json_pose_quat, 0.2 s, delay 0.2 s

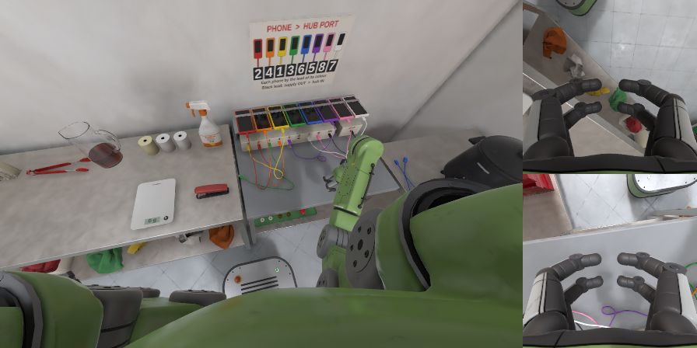R 380 -401 60, 0 0 -100, 11 99 0, 19, tips 18 -18 131, 18 17 130, -18 18 130, -18 -18 130. L 175 559 101, 0 0 -100, -71 71 0, 21, tips 18 18 131, 18 -18 130, -18 -19 130, -18 19 131. Base. Camera 98 -5 735, 52 -11 -85, -20 -98 1
{"right": {"position": [0.380, -0.401, 0.060], "rotation": [0.001, 0.057, 0.998, -0.001], "gripper": 0.019, "thumb": [0.018, -0.018, 0.131], "index": [0.018, 0.017, 0.130], "middle": [-0.018, 0.018, 0.130], "ring": [-0.018, -0.018, 0.130]}, "left": {"position": [0.175, 0.559, 0.101], "rotation": [0.000, -0.384, 0.923, -0.002], "gripper": 0.021, "thumb": [0.018, 0.018, 0.131], "index": [0.018, -0.018, 0.130], "middle": [-0.018, -0.019, 0.130], "ring": [-0.018, 0.019, 0.131]}, "base": [0.000, 0.000, 0.000]}

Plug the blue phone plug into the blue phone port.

{"right": {"position": [0.380, -0.405, 0.058], "rotation": [0.000, 0.057, 0.998, 0.001], "index": [0.018, 0.018, 0.131], "middle": [-0.018, 0.017, 0.130]}, "left": {"position": [0.176, 0.555, 0.103], "rotation": [0.001, -0.384, 0.923, 0.000], "gripper": 0.020, "thumb": [0.018, 0.018, 0.130]}, "base": [0.010, -0.076, 0.002]}
